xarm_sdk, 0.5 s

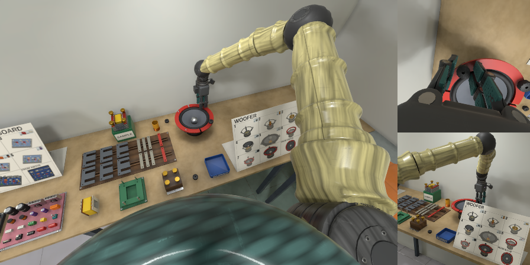R 858 -303 132, 0 0 -100, -100 0 0, 37. Base. Head -19 52. Camera 122 -27 844, 58 -20 -79, -33 -94 0
arm.set_servo_cartesian([858.1, -303.0, 132.1, -179.9, 0.0, -90.2])
arm.set_gripper_position(282)
base.move(0.0, 0.0, 0.0)
head.move(-19.2, 52.0)

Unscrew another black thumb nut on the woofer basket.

arm.set_servo_cartesian([858.6, -300.9, 133.2, -179.9, 0.1, -151.1])
